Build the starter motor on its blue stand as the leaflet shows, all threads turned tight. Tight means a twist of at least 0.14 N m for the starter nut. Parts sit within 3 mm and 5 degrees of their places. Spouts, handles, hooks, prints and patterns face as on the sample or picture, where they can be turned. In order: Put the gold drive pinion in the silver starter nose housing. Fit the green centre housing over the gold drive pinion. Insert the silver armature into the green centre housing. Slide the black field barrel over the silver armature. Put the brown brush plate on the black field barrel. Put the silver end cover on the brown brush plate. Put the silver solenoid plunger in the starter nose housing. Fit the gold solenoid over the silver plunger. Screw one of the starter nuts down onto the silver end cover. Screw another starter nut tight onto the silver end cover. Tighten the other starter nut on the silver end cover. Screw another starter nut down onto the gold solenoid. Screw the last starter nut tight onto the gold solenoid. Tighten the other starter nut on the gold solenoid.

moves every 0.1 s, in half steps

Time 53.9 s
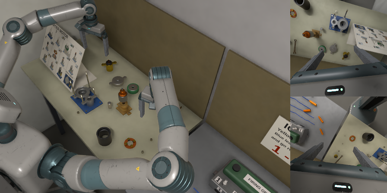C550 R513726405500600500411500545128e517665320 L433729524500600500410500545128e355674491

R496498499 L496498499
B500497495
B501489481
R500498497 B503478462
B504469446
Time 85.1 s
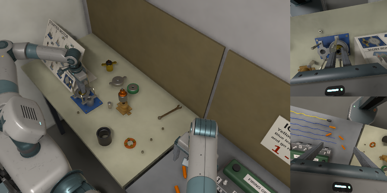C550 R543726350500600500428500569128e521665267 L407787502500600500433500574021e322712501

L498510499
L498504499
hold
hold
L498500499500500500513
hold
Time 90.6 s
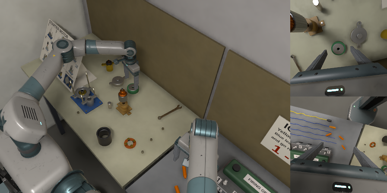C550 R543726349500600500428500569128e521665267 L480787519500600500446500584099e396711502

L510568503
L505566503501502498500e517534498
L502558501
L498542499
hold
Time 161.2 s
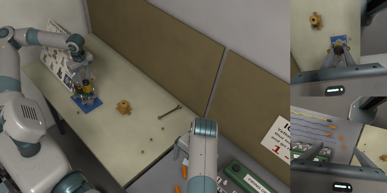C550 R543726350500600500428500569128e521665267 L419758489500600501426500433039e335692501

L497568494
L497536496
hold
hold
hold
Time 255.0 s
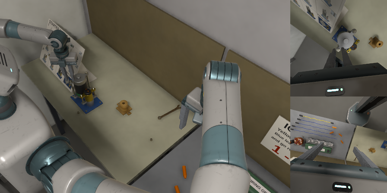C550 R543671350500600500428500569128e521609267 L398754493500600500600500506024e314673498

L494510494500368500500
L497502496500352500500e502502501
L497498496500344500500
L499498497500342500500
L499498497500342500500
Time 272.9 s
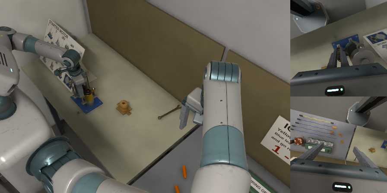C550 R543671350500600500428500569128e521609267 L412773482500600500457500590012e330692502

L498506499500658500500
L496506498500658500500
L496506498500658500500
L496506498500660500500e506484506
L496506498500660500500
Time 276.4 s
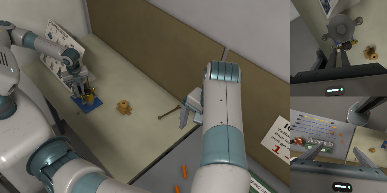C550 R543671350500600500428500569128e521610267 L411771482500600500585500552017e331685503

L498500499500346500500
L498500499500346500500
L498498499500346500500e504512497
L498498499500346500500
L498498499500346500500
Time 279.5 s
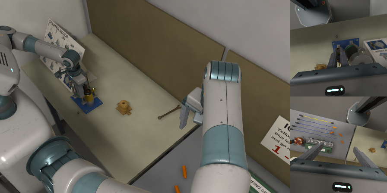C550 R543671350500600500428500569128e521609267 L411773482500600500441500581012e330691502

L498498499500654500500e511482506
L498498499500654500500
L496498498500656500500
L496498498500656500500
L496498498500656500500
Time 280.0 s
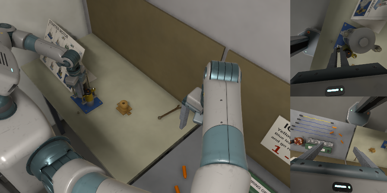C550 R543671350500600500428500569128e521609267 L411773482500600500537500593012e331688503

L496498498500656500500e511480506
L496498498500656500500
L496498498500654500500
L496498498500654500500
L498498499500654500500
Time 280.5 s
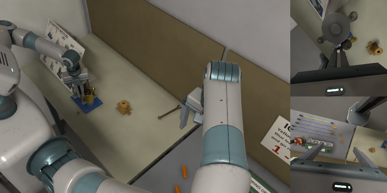C550 R543671350500600500428500569128e521610267 L411773482500600500596500527012e332685503

L498498499500656500500
L498498499500656500500e511482506
L498498499500656500500
L498498499500656500500
L498498499500654500500
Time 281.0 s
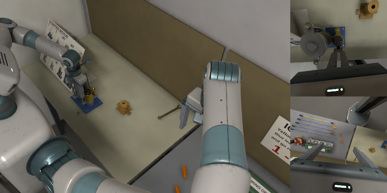C550 R543671350500600500428500569128e521610267 L411773482500600500566500425012e333682504

L498498499500648500500
L498498499500610500500
L498498499500566500500
hold
hold
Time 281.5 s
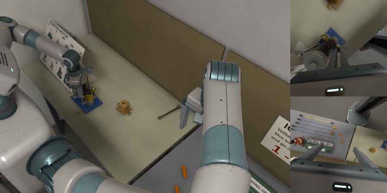C550 R543671350500600500428500569128e521610267 L411773482500600500505500400012e334680505

hold
hold
L498490499500500500510
L498484499500492500505
L498482499500456500500
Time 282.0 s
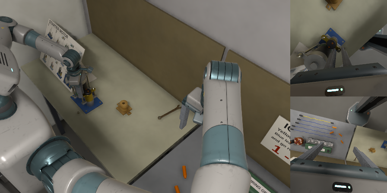C550 R543671350500600500428500569128e521609267 L411773482500600500504500400022e333680505

L496488498500412500500e500496500
L496494498500376500500
L498498499500358500500
L498498499500350500500
L499500497502348501500
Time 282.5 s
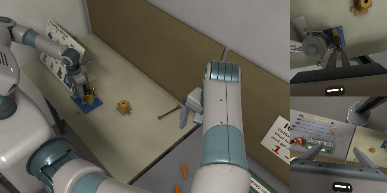C550 R543671350500600500428500569128e521609267 L411771482500600500569500428017e333681504

L498498499502346501500
L497498496502346501500
L498498499500346500500e499512497
L498498499500346500500
L498498499500346500500
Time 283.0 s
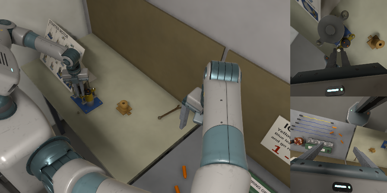C550 R543671350500600500428500569128e521609267 L411771482500600500598500520017e332684504

L498498499500346500500
L499500497500346500500
L498500499500346500500e499512497
L498500499500346500500
L498498499502346501500
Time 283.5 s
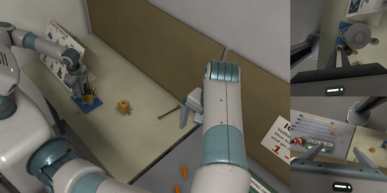C550 R543671350500600500428500569128e521610267 L411771482500600499536501593017e331686503

L498498499502346501500
L499498497500346500500
L498498499500346500500e499510497
L498498499500346500500
L498498499500346500500
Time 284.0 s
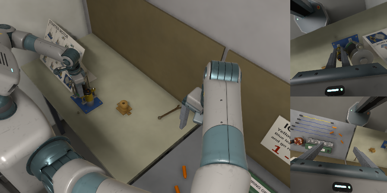C550 R543671350500600500428500569128e521609267 L411771482500600500440500580017e330689502

L498500499500346500500
L499500497500346500500
L498500499500346500500e499512497
L498498499500346500500
L498500499500354500500
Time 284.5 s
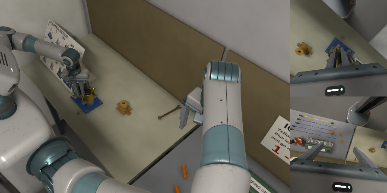C550 R543671350500600500428500569128e521610267 L411771482500600500400500492017e330692501

L498506499500390500500
L499514497
L498512499
hold
L498504499
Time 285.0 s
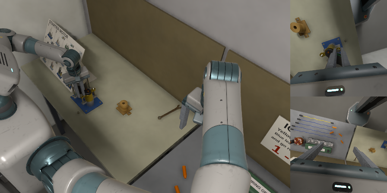C550 R543671350500600500428500569128e521610267 L411773482500600500415500447017e329694501

hold
hold
hold
L498498499501544498483
L498498499501588498500
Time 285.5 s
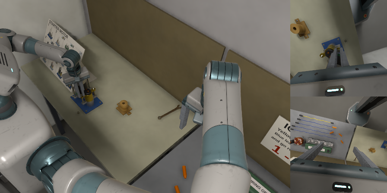C550 R543671350500600500428500569128e521610267 L411773482500600500411500454012e329694501

L498498499501628498500e504484505
L498498499500644500500
L498498499500652500500
L498498499500654500500
L499498497500654500500
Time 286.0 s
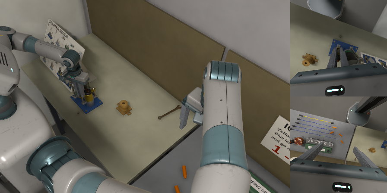C550 R543671350500600500428500569128e521609267 L411773482500600500411500545012e330691502

L499498497500654500500e510482507
L499498497500654500500
L499498497500654500500
L496498498500654500500
L496498498500654500500
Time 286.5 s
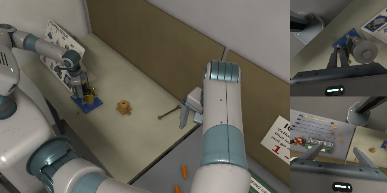C550 R543671350500600500428500569128e521610267 L411773482500600500490500600012e331689503

L496498498500654500500e504486505
L496498498500654500500
L496498498498654499500
L496498498498654499500e509482505
L496498498498654499500
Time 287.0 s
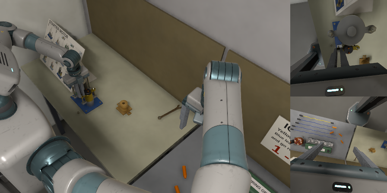C550 R543671350500600500428500569128e521609267 L411773482500600500579500561012e332686503

L496498498500654500500
L496498498500652500500
L496498498500652500500
L498498499500654500500e511482506
L498498499500654500500
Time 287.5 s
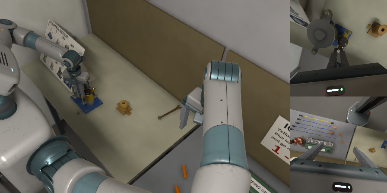C550 R543671350500600500428500569128e521609267 L411773482500600500597500476012e333683504

L498498499500654500500
L498498499500654500500
L498498499500654500500
L498498499500646500500e509482505
L498498499500610500500
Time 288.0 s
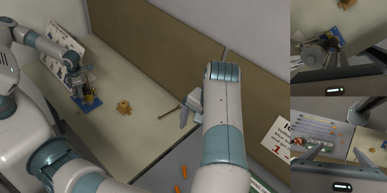C550 R543671350500600500428500569128e521609267 L411773482500600500524500403012e334680505

hold
hold
hold
hold
hold
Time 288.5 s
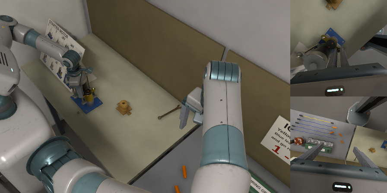C550 R543671350500600500428500569128e521610267 L411773482500600500504500400012e334679505

L498490499500500500510
L498482499500494500505
L498482499500456500500
L498488499500412500500
L496494498500374500500
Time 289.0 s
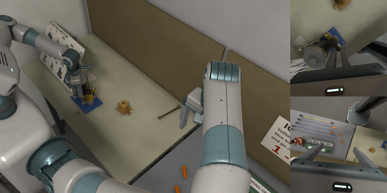C550 R543671350500600500428500569128e521609267 L411771482500600500528500404017e334679505

L496498498500356500500
L498498499500350500500e496512498
L499498497500348500500
L499498497500346500500
L499498497500346500500
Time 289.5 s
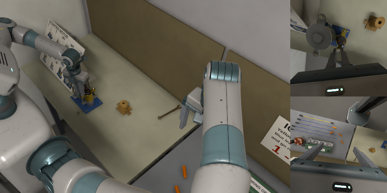C550 R543671350500600500428500569128e521609267 L411771482500600500596500470017e333681504

L498500499500346500500e499514497
L498498499500346500500
L498500499500346500500
L498498499500346500500
L498498499500346500500e499512497
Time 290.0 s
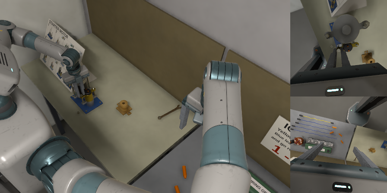C550 R543671350500600500428500569128e521609267 L411771482500600499582500557017e331684503

L498498499500346500500
L498498499500346500500
L498500499500346500500
L498500499499346502500e501512498
L498498499500346500500
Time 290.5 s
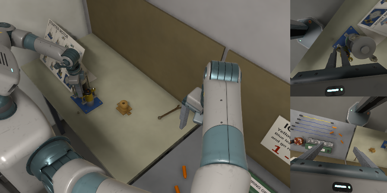C550 R543671350500600500428500569128e521610267 L411771482500600500496500600017e330687503

L498498499500346500500
L499498497500346500500
L499498497500346500500
L499500497500346500500e501512498
L498500499500346500500
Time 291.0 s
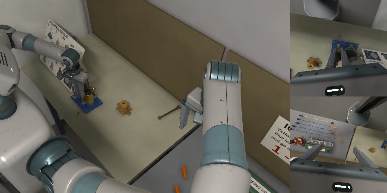C550 R543671350500600500428500569128e521609267 L411771482500600500409500541017e330690502

L498500499500346500500
L498498499500346500500
L498500499500354500500
L498506499500392500500
L498514499500436500500
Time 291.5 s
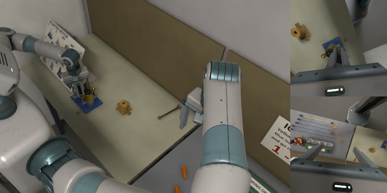C550 R543671350500600500428500569128e521609267 L411771482500600500409500458017e329693501

hold
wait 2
L498500499
hold
hold
L498500499500544500483e504490505
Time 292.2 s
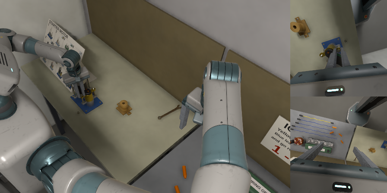C550 R543671350500600500428500569128e521609267 L411773482500600500415500447017e329694501

L498500499500588500500
L498498499500628500500
L498498499500644500500
L498498499500652500500
L498498499500654500500e506484506
